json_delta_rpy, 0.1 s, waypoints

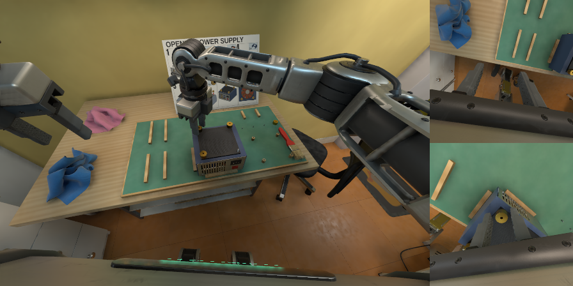R 449 72 122, 0 0 -100, 92 -40 0, 32. L 281 293 260, 16 3 -99, 23 -97 0, 61. Base. Head 3 51. Camera 116 3 457, 62 3 -78, 5 -100 0

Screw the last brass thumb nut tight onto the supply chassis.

{"right": {"position": {"x": 3.2, "y": -7.4, "z": 19.3}, "rotation": {"roll": 0.0, "pitch": 0.0, "yaw": 9.0}}, "left": {"position": {"x": 0.0, "y": -0.2, "z": -0.1}, "rotation": {"roll": 0.5, "pitch": -0.3, "yaw": 0.5}}, "base": {"forward": -0.4, "left": 0.1, "turn_left": 0.0}, "head": {"pan": -0.8, "tilt": -0.2}}
